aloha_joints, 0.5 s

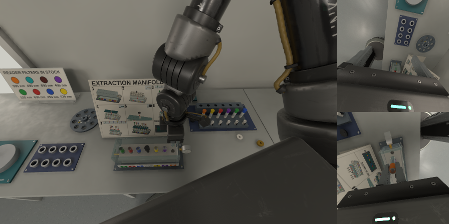R joints 139 -1 -137 144 -26 2 144, 316 -122 199, 0 0 -100, -94 34 0, 15. L joints 156 49 -139 112 -83 38 -155, 420 420 380, -1 0 -100, 92 -39 0, 110. Torso joints 778. Base. Head -21 52. Camera 120 -27 627, 57 -22 -79, -36 -93 0
[2.715, 0.852, -2.422, 1.960, -1.449, 0.659, -2.704, 1.00, 2.421, -0.021, -2.399, 2.512, -0.448, 0.038, 2.506, 0.14, 0.778, 0.000, 0.000, 0.000, -0.370, 0.907]

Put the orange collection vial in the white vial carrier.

[2.719, 0.855, -2.422, 1.964, -1.450, 0.660, -2.703, 1.00, 2.128, -0.001, -2.321, 2.476, -0.681, -0.124, 2.533, 0.10, 0.778, 0.000, 0.000, 0.000, -0.369, 0.906]
